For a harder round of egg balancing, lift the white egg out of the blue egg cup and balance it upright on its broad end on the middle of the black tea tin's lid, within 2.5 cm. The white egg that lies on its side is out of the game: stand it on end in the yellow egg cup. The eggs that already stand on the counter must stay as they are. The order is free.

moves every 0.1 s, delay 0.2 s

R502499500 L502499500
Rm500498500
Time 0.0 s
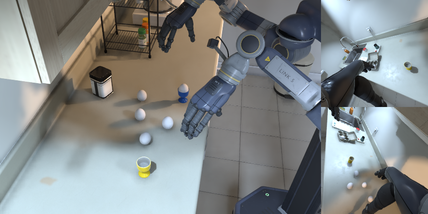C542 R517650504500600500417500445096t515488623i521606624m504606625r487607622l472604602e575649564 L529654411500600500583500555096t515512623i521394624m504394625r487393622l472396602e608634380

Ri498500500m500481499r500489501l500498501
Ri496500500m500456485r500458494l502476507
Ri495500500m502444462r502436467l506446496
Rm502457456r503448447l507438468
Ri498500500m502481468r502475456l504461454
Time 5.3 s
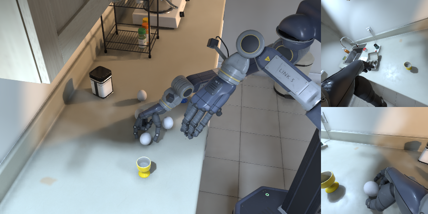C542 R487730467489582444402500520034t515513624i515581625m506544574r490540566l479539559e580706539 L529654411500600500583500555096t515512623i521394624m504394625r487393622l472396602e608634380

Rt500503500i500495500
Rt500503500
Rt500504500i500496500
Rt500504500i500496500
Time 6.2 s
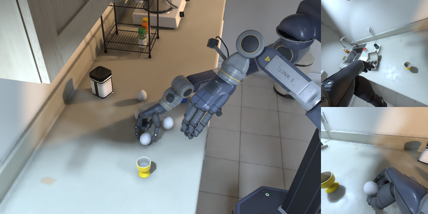C542 R487730467488582444402500520024t515519624i515573625m506544573r490540565l479539558e580706539 L529654411500600500583500555096t515512623i521394624m504394625r487393622l472396602e608634380

Rt500511498i501490498m500500497r500500497l501500498
Rm500500497l501500498
Rm500500497r500500497l500500498
R501494500502499501500m500500497r500500497l500500498e495494503
R501487499504498502500e492490505
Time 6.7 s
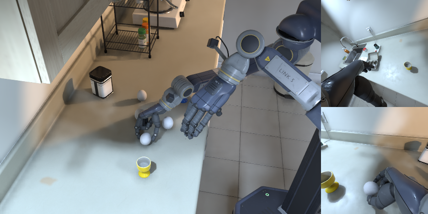C542 R487730467489582444402500520023t515520624i515572625m506544569r490540561l479539555e580706539 L529654411500600500583500555096t515512623i521394624m504394625r487393622l472396602e608634380

R502479497507496504500m500500497r500501497l500501498
R502474494510493506500
R502477491512491507500
R502485488513491507500m500501498r500501499l500501499
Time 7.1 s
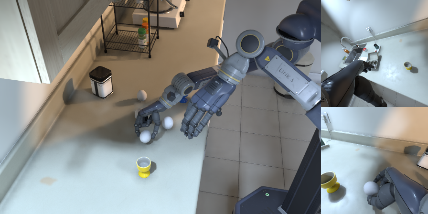C542 R487723466487587452401493513023t515520624i515573625m506544565r490541557l479540552e575701541 L529654411500600500583500555096t515512623i521394624m504394625r487393622l472396602e608634380

R502490486514491507500
R502492485514491507500e482485497
R502493484514491508500r499501499l500501499e482485496
R502493484514491508500e484486494
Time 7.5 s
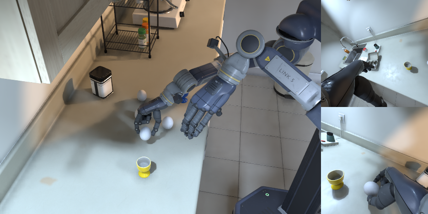C542 R487718461483593469402481497024t515520624i515573625m506545563r490541557l478541551e568695540 L529654411500600500583500555096t515512623i521394624m504394625r487393622l472396602e608634380

R502494485514491508500e485487492
R502494485513491508500
R503494484513490507500
R502494485514491507500
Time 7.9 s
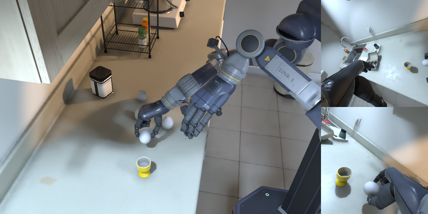C542 R487716455474596486407471478024t515520624i515573625m506545563r490542556l478542551e562690537 L529654411500600500583500555096t515512623i521394624m504394625r487393622l472396602e608634380

R502495485514491508500
R503494485514491508500
R503494485514491507500e485484489
R503494485514491507500e485483489
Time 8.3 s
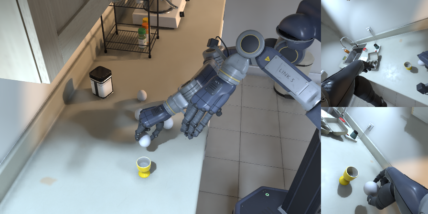C542 R487714449464593502415468458024t515520624i515573625m506545563r490542556l478542551e556684533 L529654411500600500583500555096t515512623i521394624m504394625r487393622l472396602e608634380

R503495485514491507500e487485488
R503495485513490508500
R503494485513490508500t502510498r500501500
R503495485514491507500
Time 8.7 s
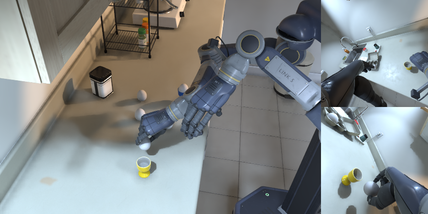C542 R487712443452587515426470440024t515520624i515573625m506545563r490542556l478542551e550678528 L529654411500600500583500555096t515512623i521394624m504394625r487393622l472396602e608634380

R502495485514491507500
R503495485514491508500
R503495486513491508500e491484485
R503496486513491507500e492485485
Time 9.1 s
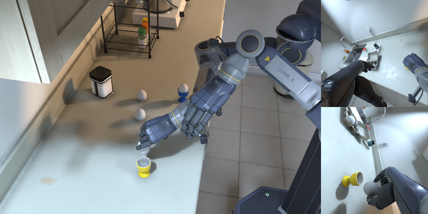C542 R487710437442577524437475426024t516520624i515573625m506545563r490543556l478542551e546673522 L529654411500600500583500555096t515512623i521394624m504394625r487393622l472396602e608634380

R503495486514491507500
R503496486514490508500
R503499488513491507500
R503502491512492507500
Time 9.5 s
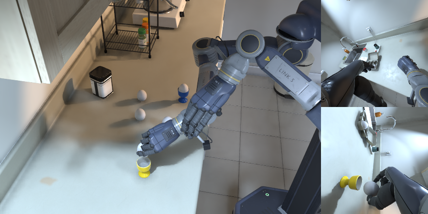C542 R488708431428562530453487413024t516520624i515573625m506545563r490543556l478542551e543667516 L529654411500600500583500555096t515512623i521394624m504394625r487393622l472396602e608634380

R502504495510493506500
R502506498507495503500t500510498
hold
R502501499501499501500
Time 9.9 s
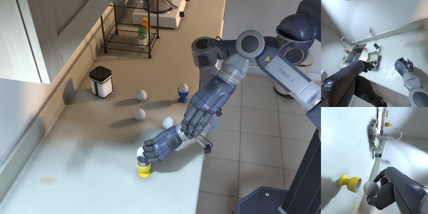C542 R488709428420552531462497408024t516520624i515573625m506545563r490543556l478542551e542665513 L529654411500600500583500555096t515512623i521394624m504394625r487393622l472396602e608634380

hold
R502499500
hold
R502501500
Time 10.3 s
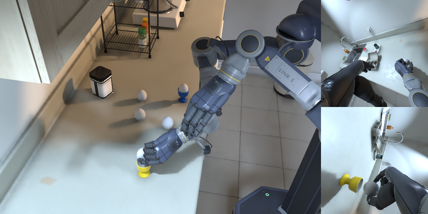C542 R488710428419550531463498407024t516520624i515573625m506545563r490543556l478542551e542665513 L529654411500600500583500555096t515512623i521394624m504394625r487393622l472396602e608634380

R502505500
R502510500t499510499e500503496
R502513500
R502512500
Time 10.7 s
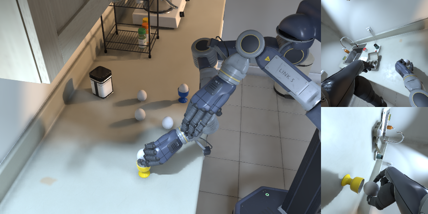C542 R488712428419550531463498407024t516520624i515572625m506545563r490543556l478542551e543666513 L529654411500600500583500555096t515512623i521394624m504394625r487393622l472396602e608634380

R501510500
R501507500
R502504500
hold
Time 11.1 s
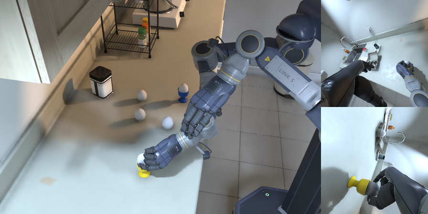C542 R488717428419550531463498407024t515520624i515572625m506545563r490543556l478542551e543669512 L529654411500600500583500555096t515512623i521394624m504394625r487393622l472396602e608634380

hold
Ri501491499
Rt500504499i500496499
R501500499t500499500i500501500
Rt500498500i500502500
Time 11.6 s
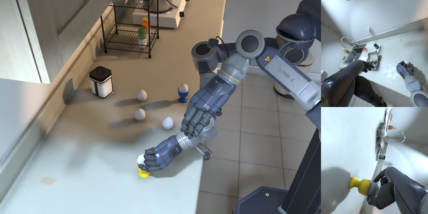C542 R488718428419550531463498407024t515520624i515573625m506545563r490543556l478542551e543669512 L529654411500600500583500555096t515512623i521394624m504394625r487393622l472396602e608634380

Rt500497500i500503500
Rt500496500i500504500
Rt500491500i500509500m500499504r500498502l500499501
Ri500509500m500500506r500497504l501498505
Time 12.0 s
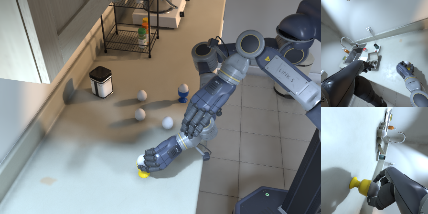C542 R488718428419550531463498407028t515517624i515575625m506545563r490543556l478542551e543669512 L529654411500600500583500555096t515512623i521394624m504394625r487393622l472396602e608634380

Rm500500506r500498506l500498504
Ri500503500m500500506l501498504
Rm500499505r500500502l501499504
Rm500499504r500500502l501500504
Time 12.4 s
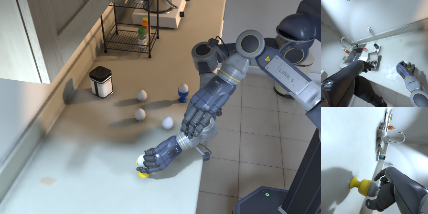C542 R488718428419550531463498407041t514509624i515584625m506544569r490540561l478540555e543669512 L529654411500600500583500555096t515512623i521394624m504394625r487393622l472396602e608634380

Rr500500502
Rm500500501r500500502l500500502
Rr500500502
Rm500500501r500500502
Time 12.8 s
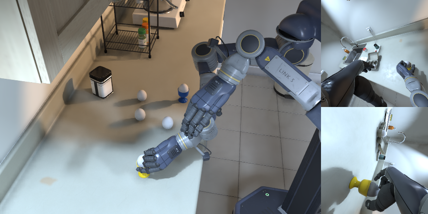C542 R488718428419550531463498407041t515508624i515585625m506543574r490540564l478539559e543669512 L529654411500600500583500555096t515512623i521394624m504394625r487393622l472396602e608634380

hold
R503497500
R506494499
R509490497
R512486495
R514478494
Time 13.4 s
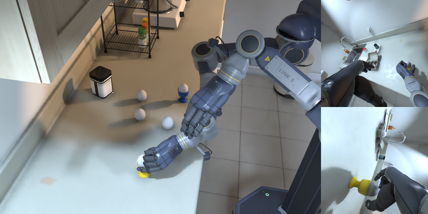C542 R489717428419550531463498407041t515508624i515585625m506543574r490540566l478539560e543669512 L529654411500600500583500555096t515512623i521394624m504394625r487393622l472396602e608634380

R515471494e496484494
R514466495e496481495
R512463495e497482495
R510469497e498485496
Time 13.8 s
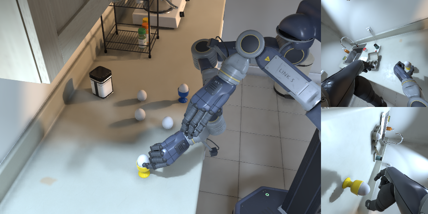C542 R495706425419550531464498407041t515508624i515585625m506543574r490540566l478539560e542663511 L529654411500600500583500555096t515512623i521394624m504394625r487393622l472396602e608634380

R507478498e498487497
R504488499e499494496
R502495499
hold
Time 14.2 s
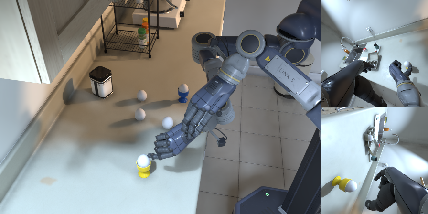C542 R498695424419550531464498407041t515508624i515585625m506543574r490540566l478539560e541657510 L530655411500600500583500555096t515512623i521394624m504394625r487393622l472396602e608634380

hold
hold
Rt500499500i500502500m500500501
Rt500494501i502508501m499502516
Rt500487500i505512501m498515536
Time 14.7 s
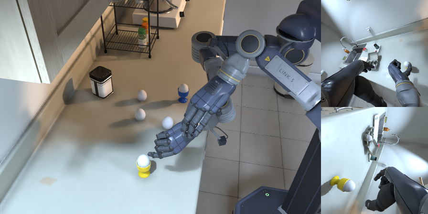C542 R498694424419550531463498407042t515508624i515586625m506543575r490540566l478539560e541657510 L529654411500600500583500555096t515512623i521394624m504394625r487393622l472396602e608634380

Rt501483499i506517499m499547547
Rt501486498i506511499m501559534
Ri504508498m502543514
Rm501524501
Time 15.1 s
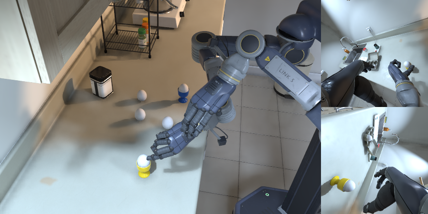C542 R498694424419550531463498407086t515491624i521603625m505582624r490540566l478539560e541657510 L529654411500600500583500555096t515512623i521394624m504394625r487393622l472396602e608634380

hold
Rm500505500
R502499503499501500500t500512501i500490501m500489500
R503499508497502499500t500516501i500488501
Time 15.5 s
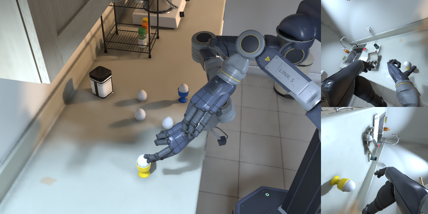C542 R498694424419550531463498407096t515488623i523606624m506606625r490540566l478539560e541657510 L529654411500600500583500555096t515512623i521394624m504394625r487393622l472396602e608634380

R506499515495504497500t499515501i500486501m500488500
R508499524492507495500t499512500i500489500m500488500
R509500531489509494500t500513500i500488500m500488500
R510500535488510494500t500506500i500489500m500488500e510511532
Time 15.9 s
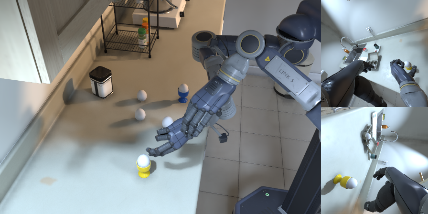C542 R500694431424556532457493410071t515505625i523590626m506591625r490540566l478539560e542660516 L529654411500600500583500555096t515512623i521394624m504394625r487393622l472396602e608634380

R511500537487510493500t500505500i500496500m500495500e513510533
R511500537487510493500t500503500i500495500m500495500e516512535
R511500537487510493500e519514534
R511500537488510493500t500501500i500498500m500498500e521513533
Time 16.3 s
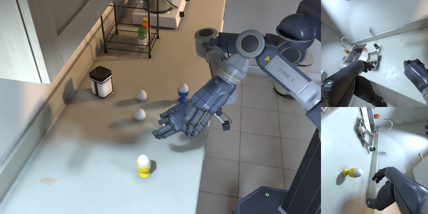C542 R504695447435570530443481420052t515513624i523581626m506580625r490540566l478539560e548665532 L529654411500600500583500555096t515512623i521394624m504394625r487393622l472396602e608634380

R511500538488511493500t500506499i500496499m500496499r500500498l500500498e524513532
R510500538487511493500t500501500i500499500m500499500r500500501l501500500e528513532
R511500537487510493500r500500501e531513531
R511500538488510493500e534514529
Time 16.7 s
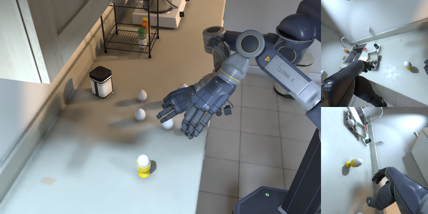C542 R508696464448582524429473435044t515518624i523576625m506576625r490540565l478539559e560671547 L529654411500600500583500555096t515512623i521394624m504394625r487393622l472396602e608634380

R510500538487510493500m500501500e538513527
R511501538487510494500e541511524
R511501538487510494500
R511501538487510493500
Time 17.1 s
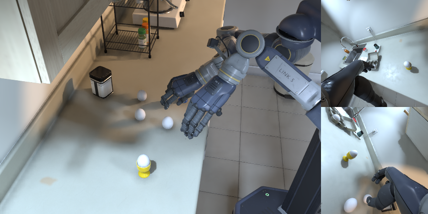C542 R513697481460591513417470453046t515516624i523577626m506578625r490540566l479539560e577677560 L529654411500600500583500555096t515512623i521394624m504394625r487393622l472396602e608634380

R510501535489509493500
R508500529491508495500
R507499524492507496500e527516500
R506499523492506496500e522547480
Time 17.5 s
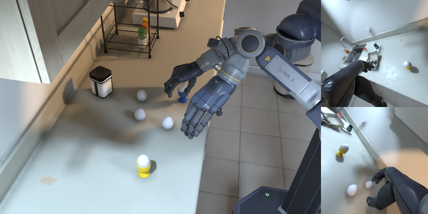C542 R517698496470595502409471470046t515516624i523577626m506578625r490540566l479539560e596681567 L530654411500600500583500555096t515512623i521394624m504394625r487393622l472396602e608634380

R507501525491507495500e517569458
R509502528491508494500e512560453
R510502531491508494500e508541461
R510502535489509494500e505528469
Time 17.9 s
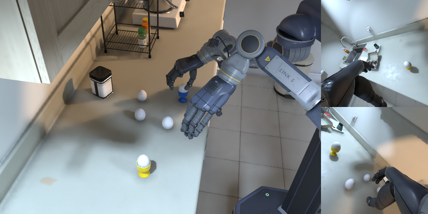C542 R520698508477597489404476486046t515516624i523577626m506578625r490540566l479539560e605705553 L529654411500600500583500555096t515512623i521394624m504394625r487393622l472396602e608634380

R511502537488510493500e503519476
R511504536488509493500e501511483 L502499500
R509507531489509494500e501509487
R507511522491508494500e500508487
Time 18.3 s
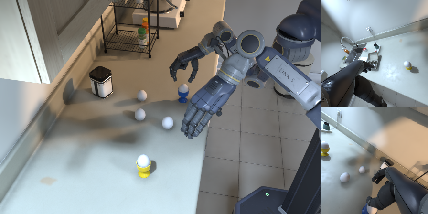C542 R524700522484596476401484501046t515516624i523577626m506578625r490540566l479539560e607715541 L529654411500600500583500555096t515512623i521394624m504394625r487393622l472396602e608634380

R505512513493506496500e500507486
R502511505495504498500e499507486
R502508501498502498500e498505490
hold
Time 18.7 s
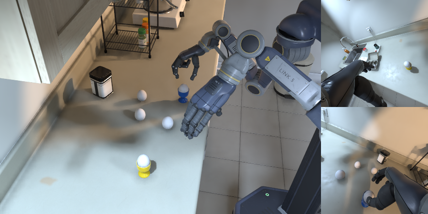C542 R526705529487593466401491512046t515516624i523577626m506578625r490540566l479539560e608719535 L529654411500600500583500555096t515512623i521394624m504394625r487393622l472396602e608634380

R501500500
hold
hold
R501502500
R501506500e500505490
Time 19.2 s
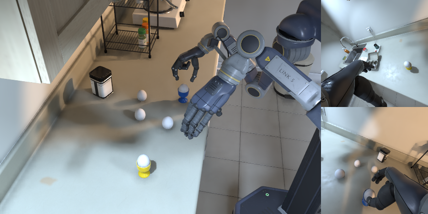C542 R526706529488593466401492513046t515516624i523577626m506578625r490540566l479539560e607719534 L529654411500600500583500555096t515512623i521394624m504394625r487393622l472396602e608634380

R501510500e499507484
R501513500e500508481
R501514500e501507482
R502513500e502506485
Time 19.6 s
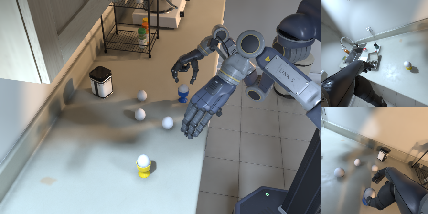C542 R526710529488593466401492513046t515516624i523577626m506578625r490540566l479539560e607722528 L529654411500600500583500555096t515512623i521394624m504394625r487393622l472396602e608634380

R502511500e502505487
R502509500e501504489
R501506500e500503492
R501503500e500502494
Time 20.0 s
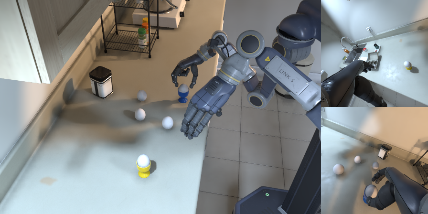C542 R526716529488593466401492513046t515516624i523577626m506578625r490540566l479539560e608724522 L529654411500600500583500555096t515512623i521394624m504394625r487393622l472396602e608634380

hold
hold
hold
R505500499
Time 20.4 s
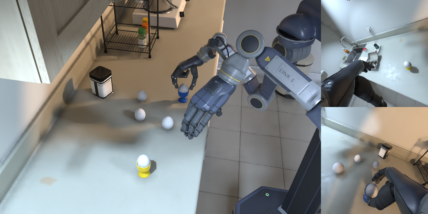C542 R526717529488593466401492513046t515516624i523577626m506578625r490540566l479539560e608724520 L529654411500600500583500555096t515512623i521394624m504394625r487393622l472396602e608634380

R508500499
R503499500e498502495
R497499500e493500498
R494500500e493499501
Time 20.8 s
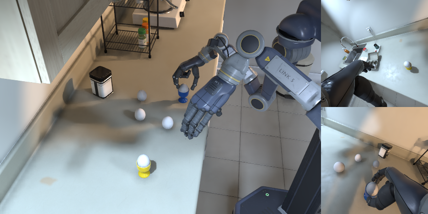C542 R527717529488593466401492513047t515516624i523577626m506578625r490540566l479539560e608725518 L530654411500600500583500555096t515512623i521394624m504394625r487393622l472396602e608634380

R494499501e494499501
R500499500e497500498
R507499499e501502495
R510499499
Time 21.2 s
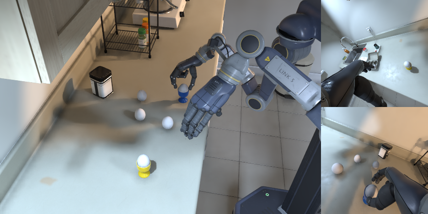C542 R525717529488593466401492513047t515516624i523577626m506578625r490540566l479539560e606724518 L529654411500600500583500555096t515512623i521394624m504394625r487393622l472396602e608634380

R508499499
R502499499
R496499500
R494499501
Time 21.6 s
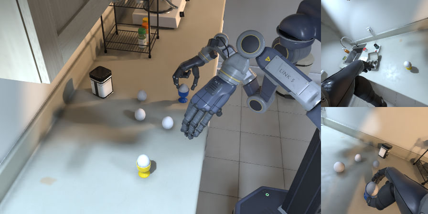C542 R527717529488593466401492513047t515516624i523577626m506578625r490540566l479539560e607725517 L530654411500600500583500555096t515512623i521394624m504394625r487393622l472396602e608634380

R495499501
R500499500
R506499499
R509499499
